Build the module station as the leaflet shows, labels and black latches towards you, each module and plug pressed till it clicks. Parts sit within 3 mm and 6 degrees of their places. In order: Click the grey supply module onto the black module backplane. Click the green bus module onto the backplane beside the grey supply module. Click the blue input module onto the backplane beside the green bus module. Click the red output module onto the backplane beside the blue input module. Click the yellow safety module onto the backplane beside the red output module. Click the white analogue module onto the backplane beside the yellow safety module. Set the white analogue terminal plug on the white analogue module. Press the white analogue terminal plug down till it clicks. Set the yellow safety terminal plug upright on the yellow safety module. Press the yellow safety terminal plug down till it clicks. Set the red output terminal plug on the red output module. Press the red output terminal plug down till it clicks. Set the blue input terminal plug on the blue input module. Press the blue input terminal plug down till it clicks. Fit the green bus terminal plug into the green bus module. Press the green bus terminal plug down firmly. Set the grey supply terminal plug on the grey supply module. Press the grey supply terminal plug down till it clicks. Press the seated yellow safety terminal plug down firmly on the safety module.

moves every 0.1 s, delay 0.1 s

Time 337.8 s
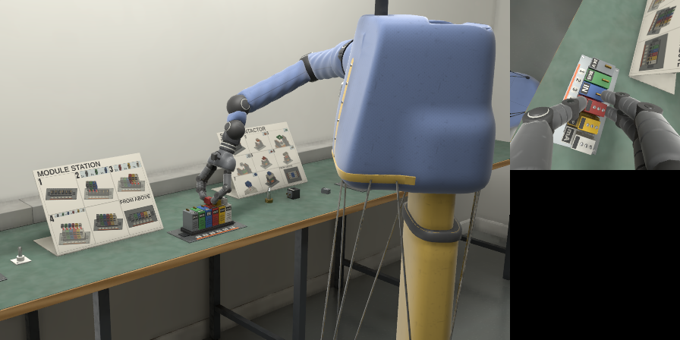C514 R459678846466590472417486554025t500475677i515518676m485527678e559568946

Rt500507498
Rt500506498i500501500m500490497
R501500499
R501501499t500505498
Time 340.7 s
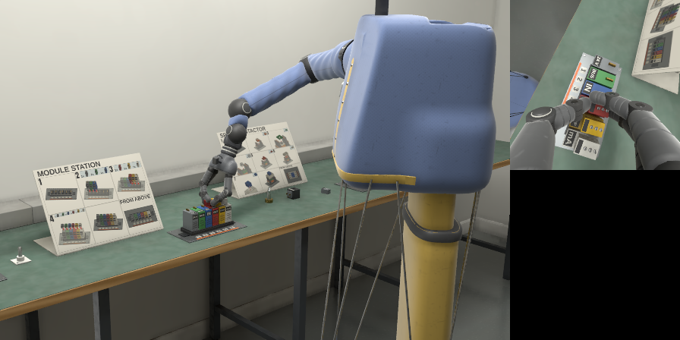C514 R460681845465590472417485554010t500483674i515498669m485532679e559570946

Rt500498500i500505502m500501500
Rt500497500i500506502m500502500
Rt500496500i500507502m500502500
Rt500490501i500519505m500505500
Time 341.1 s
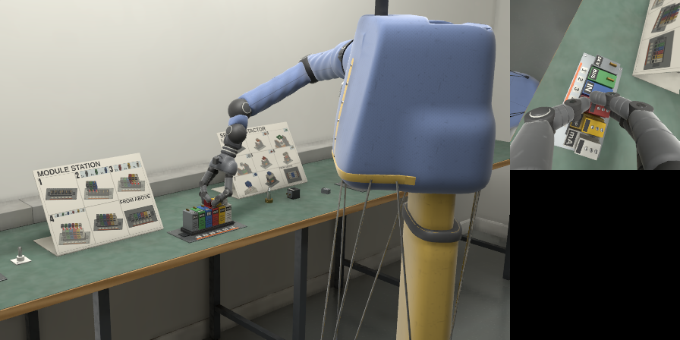C514 R461682845466590472417485554017t500480674i515503670m485536679e559570945

Rt500477502i500537507m500514499
R501499499t500473502i500534506m500512499
Rt500473502i500521504m500505499
Rt500488501i500508501m500497499
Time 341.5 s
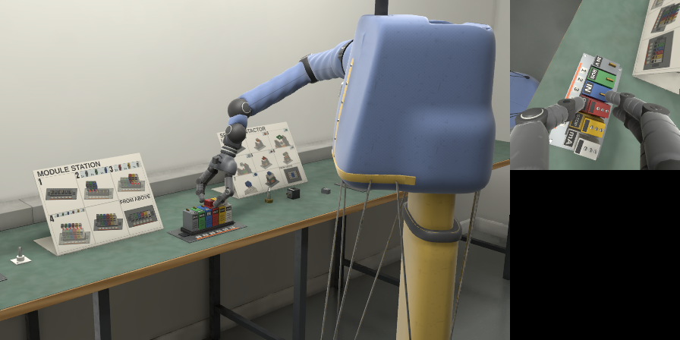C514 R461682845466590472417486554065t500455676i515538677m485547678e559570945

Rt500502501m500494500
Rt500507500i500501500m500495500
R501497499t500506500
R501496499
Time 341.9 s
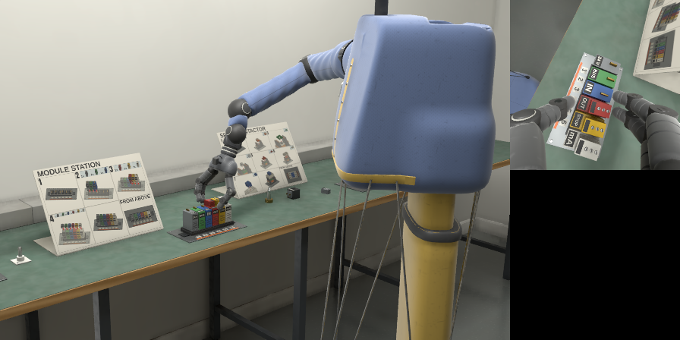C514 R461682845466590472417486554061t500457676i515540678m485541678e559570946

R500493499
R500489499
R499485501
R496481503
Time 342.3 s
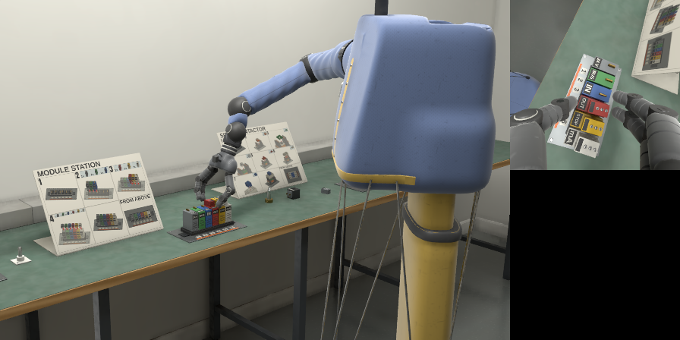C514 R460678846466590472417485554060t500458676i515540678m485541678e559568946

R495483503
R498491501
hold
Ri500501500
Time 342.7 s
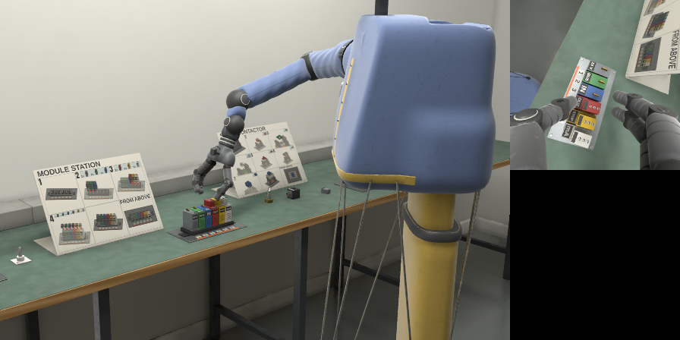C514 R459674847466590472417486554060t500458676i515540678m485541678e560567946

hold
R496497503
R488495509e500493502
R484495513e498495500
R484498513e499499500
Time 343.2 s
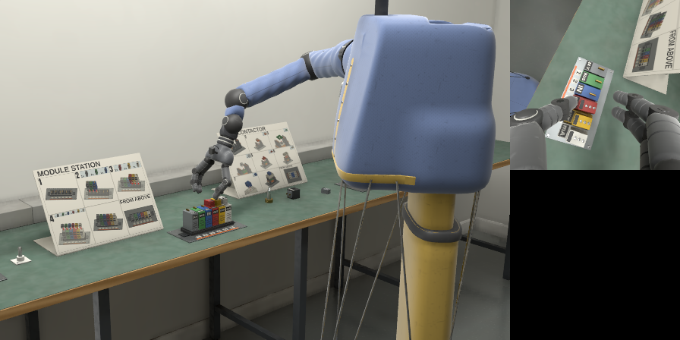C514 R455673850466590472417485554061t500458676i515540678m485541678e559566946

R489503509
R495506504
R501508500
R503508498
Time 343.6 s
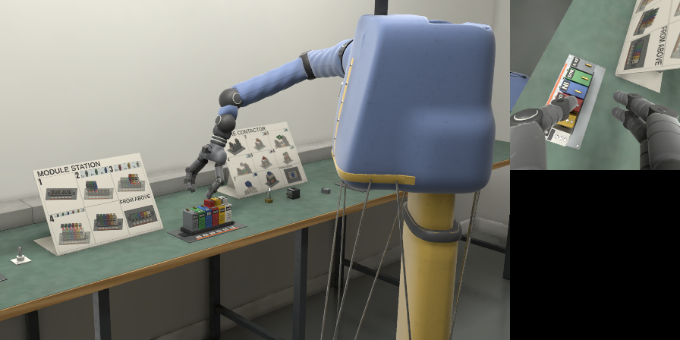C514 R451675853466590472417486554061t500458676i515540678m485541678e558567946

R503508498
R503513498
R502515499t500497502
R501517499t500495503
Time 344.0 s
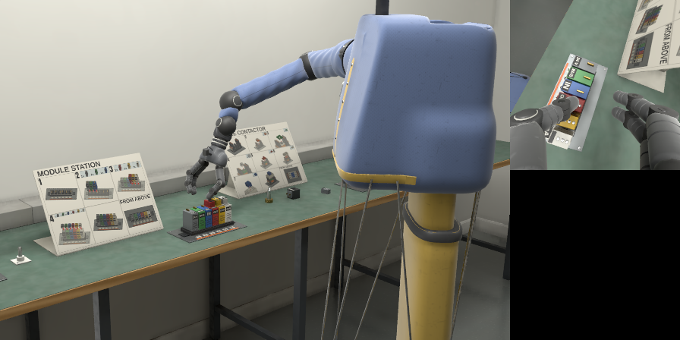C514 R452676852467590470417488554056t500463674i515540678m485541678e558567946

R501518500t500493504
Rt500491504
Rt500489504
Rt500488505
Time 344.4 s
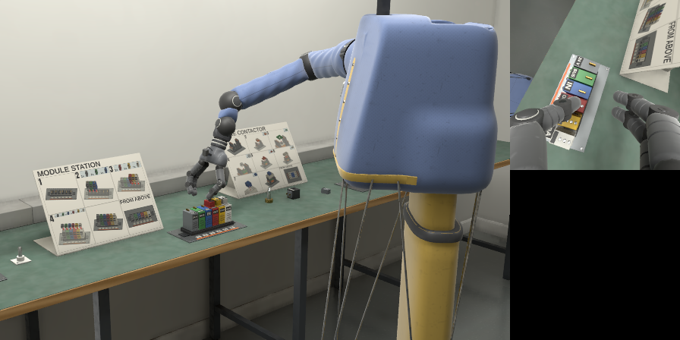C514 R452677852469590469417490555054t500464674i515540678m485541678e557567945

Rt500487505
R501518499t500486505
R501520499t500485504
R501521499t500484504
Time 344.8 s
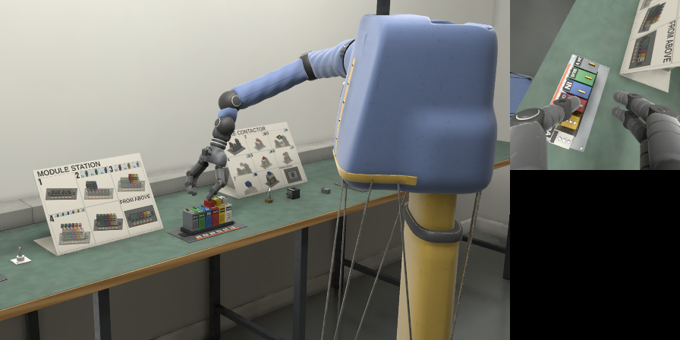C514 R452676852469590469417491555055t500463675i515540678m485541678e557567945

Rt500482504
R500516499
R499509500t500481505
R499502500t500481504
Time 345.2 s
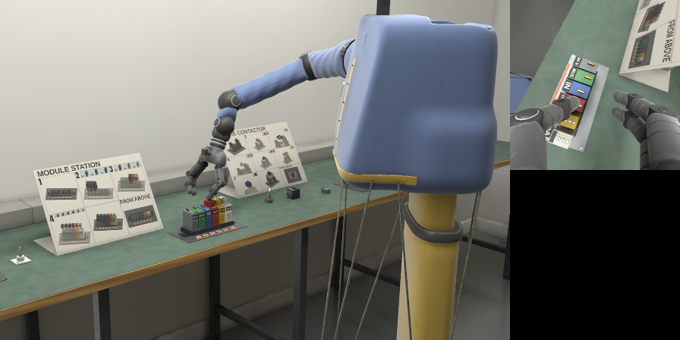C514 R451676853469590469417490555059t500459677i515540678m485541678e557567945

R500497499t500483503
R508489494
R520480486t500490500
R522479485t500499499
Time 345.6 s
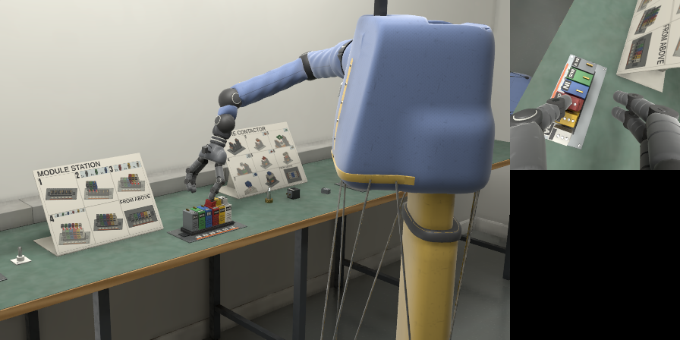C514 R454672851467590471417487554075t500444679i515540678m485541678e559566946

R512488491t500510498
Rt500513498
Rt500511498
hold
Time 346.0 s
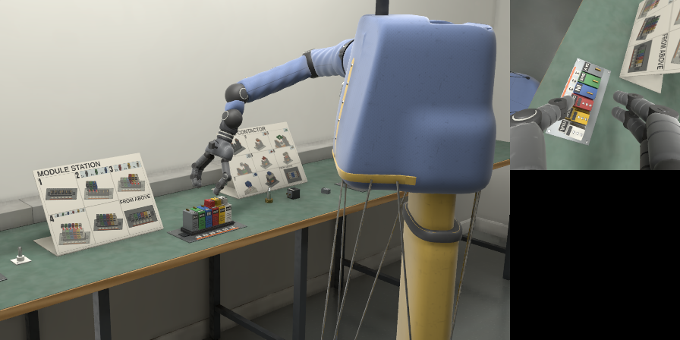C514 R456669849466590472417485554063t500455677i515540678m485541678e560565947

hold
hold
hold
hold
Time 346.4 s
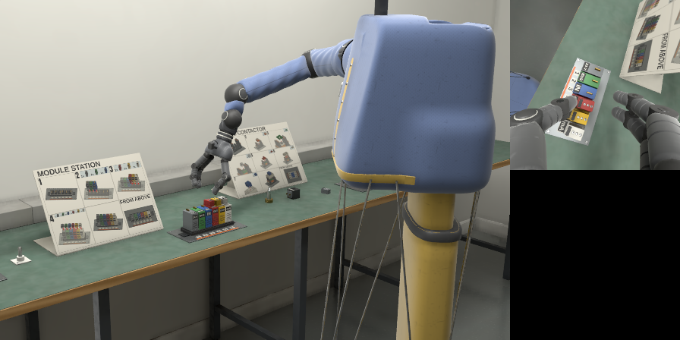C514 R457669849466590472417485554061t500457677i515540678m485541678e561565947

hold
hold
hold
hold
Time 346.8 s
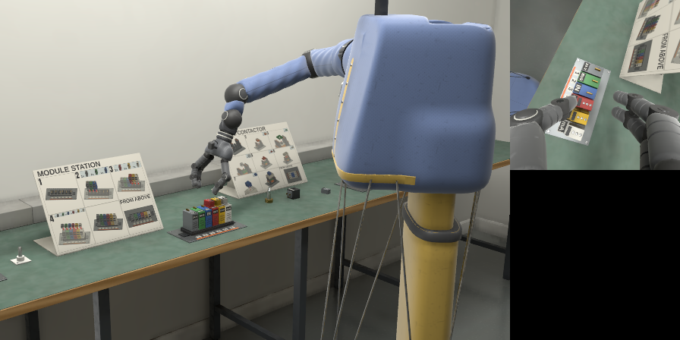C514 R456669850466590472417486554061t500457677i515540678m485541678e561565947

hold
hold
hold
hold
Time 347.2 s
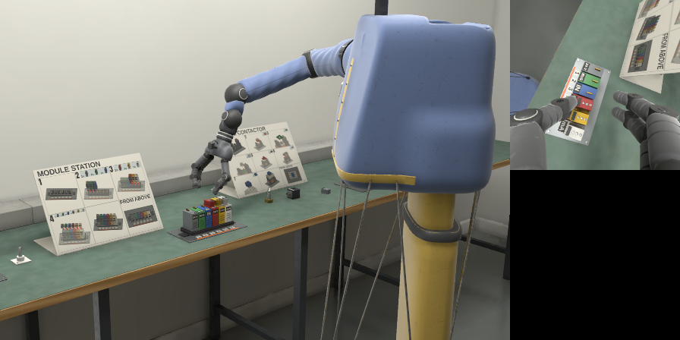C514 R456669850466590472417486554061t500457677i515540678m485541678e561565947

hold
hold
hold
hold
R495504502
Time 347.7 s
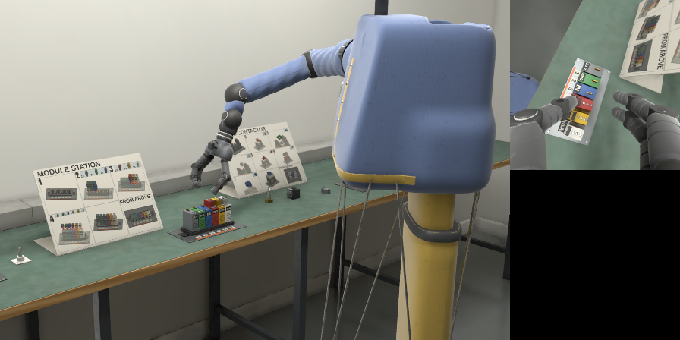C514 R456669850466590472417485554061t500457677i515540678m485541678e561565947

R489508505
R487507506
R489503505
R495503503
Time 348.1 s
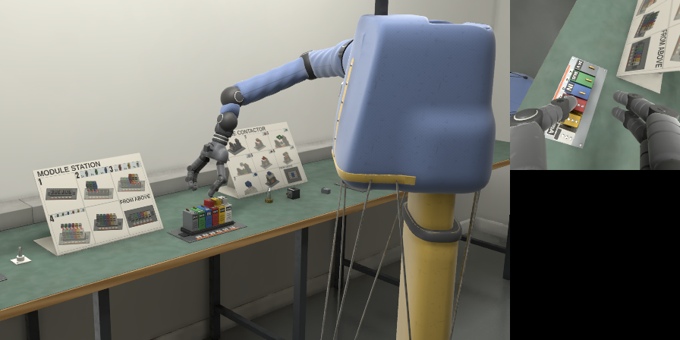C514 R451672853466590472417486554061t500457677i515540678m485541678e558567946

R500505501
R502507499
R502507498e499499500
R502507498
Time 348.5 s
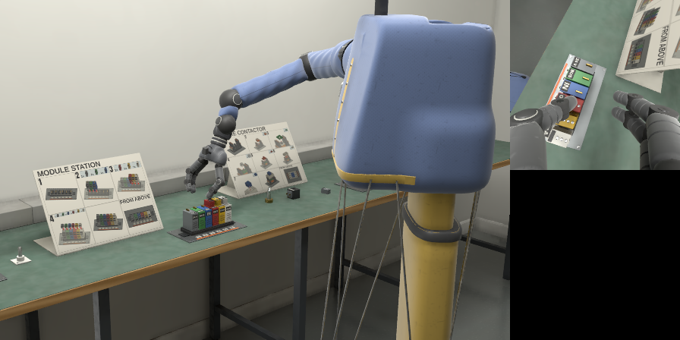C514 R451675852466590472417486554060t500459676i515540678m485541678e557567946

R502508499
R503512498
R502516499
R502518499t500496502
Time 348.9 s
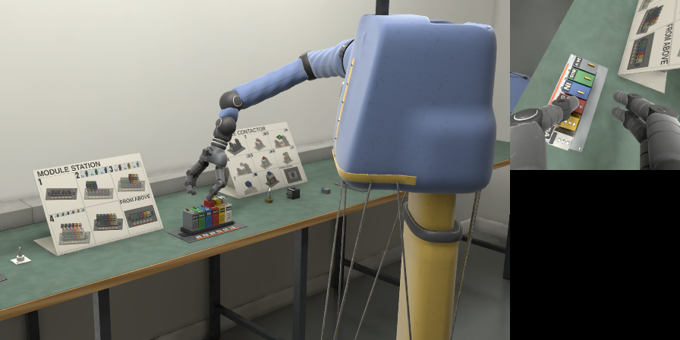C514 R452676852468590470417488555056t500463674i515540678m485541678e557567945

R501520500t500494503
Rt500492504
R500519501t500490505
Rt500489506
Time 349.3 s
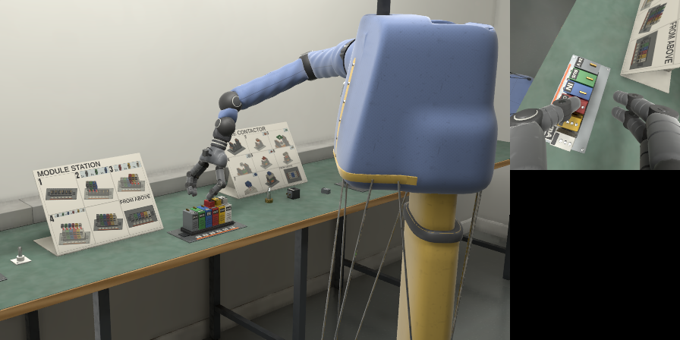C514 R452677852469590469417490555054t500464674i515540678m485541678e557567945

Rt500487506
R500518500t500486506
R498514501t500485505
R497508501t500484505
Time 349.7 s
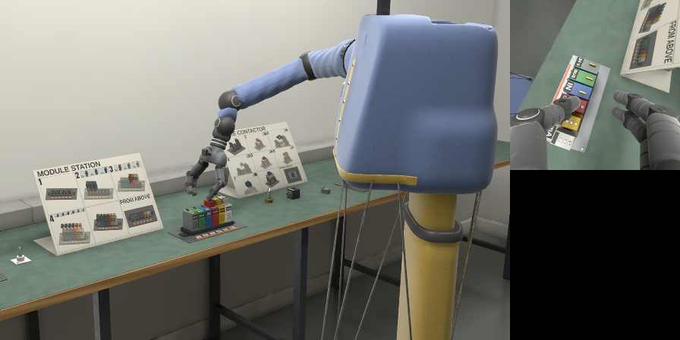C514 R451676852469590469417491555058t500460677i515540678m485541678e557567945

R498502501t500485503
R501496498
R513487490
R523479484
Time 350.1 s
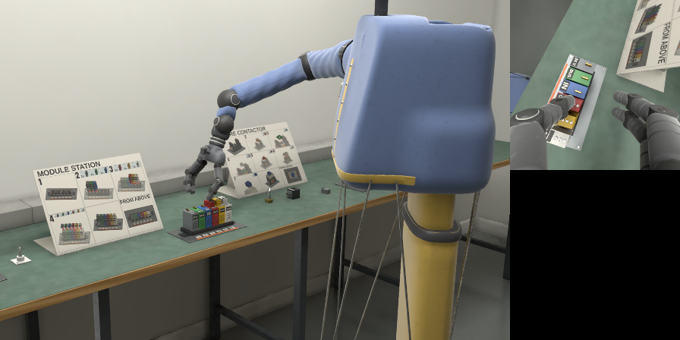C514 R453672851467590471417487554070t500448680i515541678m485541678e558566946

R519483488t500503499
R508493494t500509498
R501499498500500500500t500510498
Rt500506498
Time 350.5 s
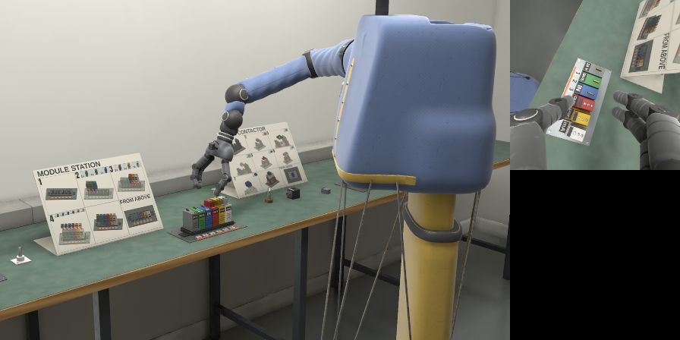C514 R457670849466590472417486555062t500456678i515541678m485541678e560565947

R500497500
R501485505501501500500
R503474513503502501500
R505471526506502501500
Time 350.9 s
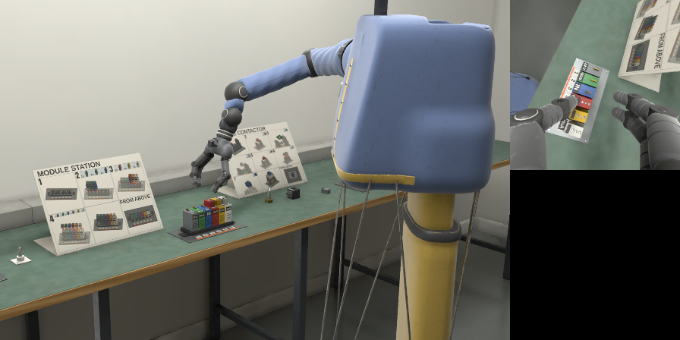C514 R457663854465590475419483556061t500458677i515541678m485541678e563562947

R506473538507503501500
R507477544507504500500
R509482546508505500500
R510486547507505499500
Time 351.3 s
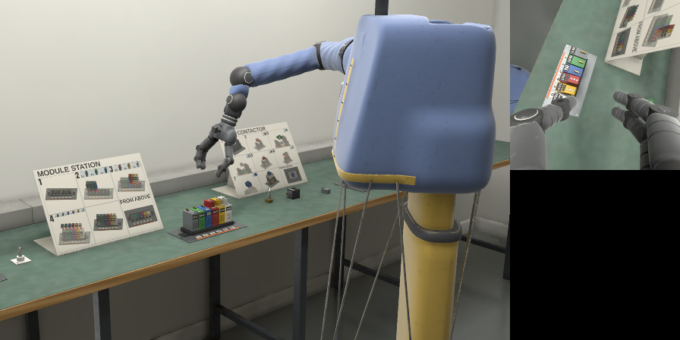C514 R460654874463592487422477558061t500458677i515541678m485541678e574555950

R511487547506505498500
R513489547506505498500
R515490547505505498500
R517491547504505498500
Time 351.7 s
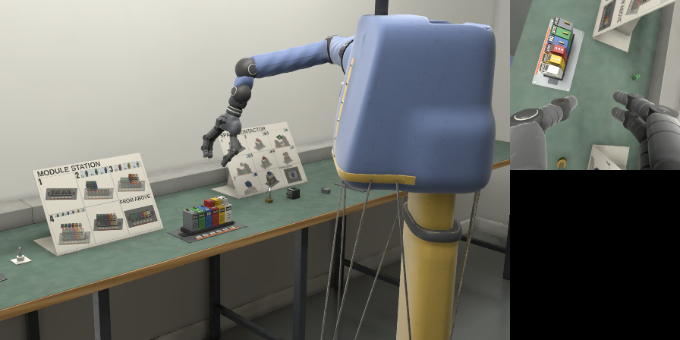C514 R466649896465594496426475562061t500458677i515541678m485541678e586549951

R518492546504505497500
R519494546504505497500e527490500
R521495545503506497500e528492500
R523495544503506497500
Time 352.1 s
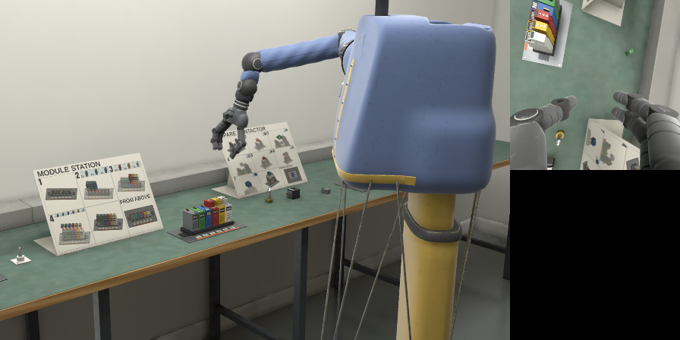C514 R475647917469595503430475567061t500458677i515541678m485541678e599544951

R524494544503506498500
R526496543503506497500
R527496542503507497500
R528497541503507498500
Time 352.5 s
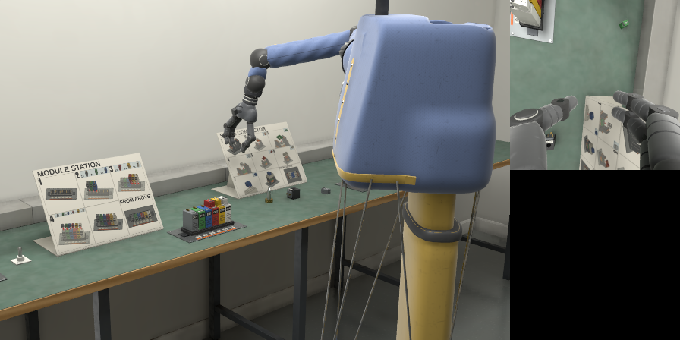C514 R487646936474596509436475573061t500458677i515541678m485541678e610539949

R530498541503507498500
R532498540502507498500
R532498539502507498500e525492494
R533499538503507498500e523493494
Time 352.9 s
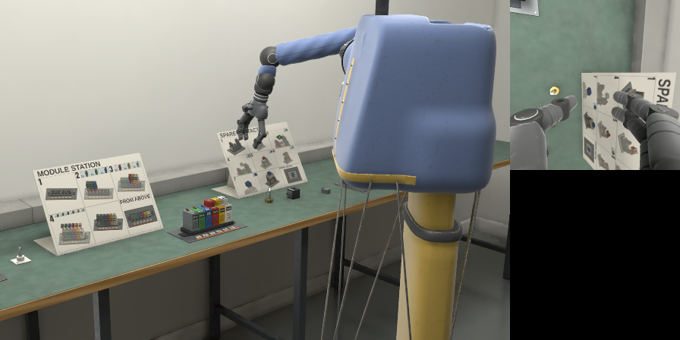C514 R501646955478596515443475578061t500458677i515541678m485541678e622534946

R534499537503507498500e524490493
R534500533502507499500e521491493
R531499529502507499500
R524499521502505499500
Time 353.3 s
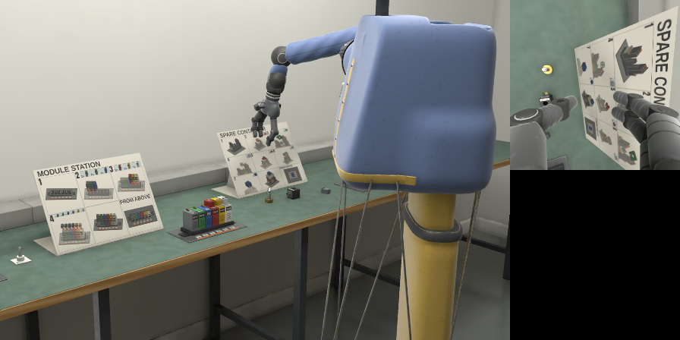C514 R513646968481596519450474583061t500458677i515541678m485541678e632530943

R516500513501503499500
R507498505
R502498500
hold
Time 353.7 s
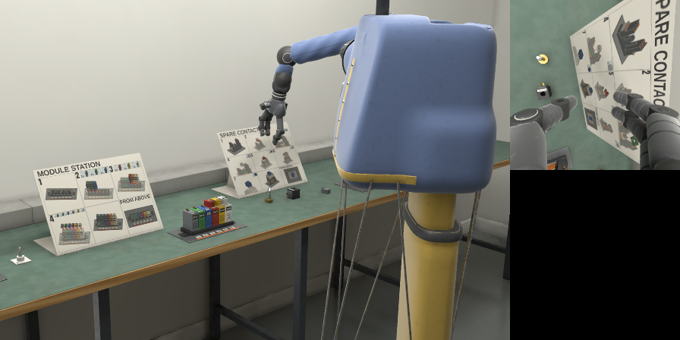C514 R518647972482596520452474584061t500458677i515541678m485541678e635528942

hold
B497500500
B486499500
B472498500
B460497501
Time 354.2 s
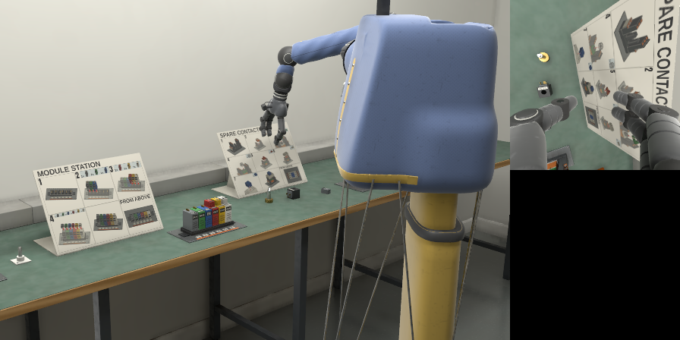C514 R523647972483596520452474584061t500458677i515541678m485541678e641528942

B451497500
B446497500
B447497500
B453497500
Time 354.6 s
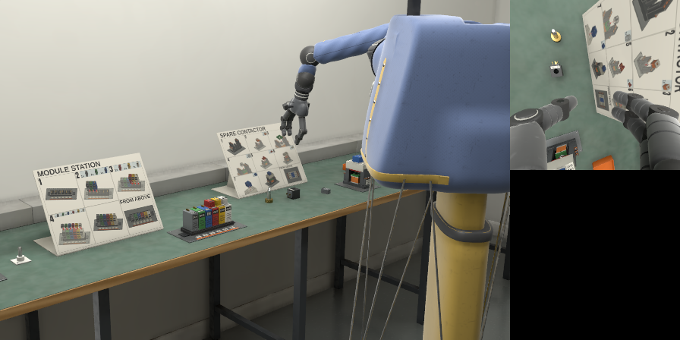C514 R550646972482596520452474584061t500458677i515541678m485541678e664528943

B462497499
B475498499
hold
hold
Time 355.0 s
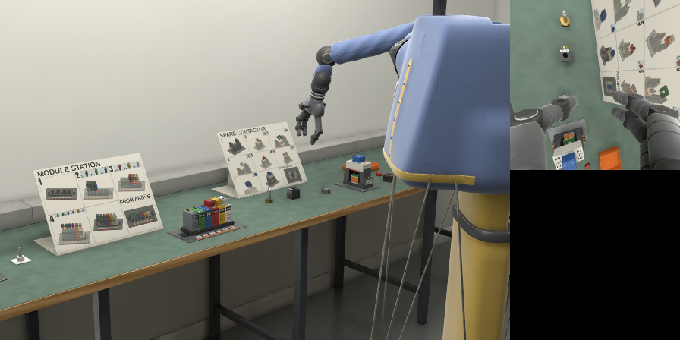C514 R559646973482596520452473584061t500458677i515541678m485541678e674528943

hold
hold
hold
hold
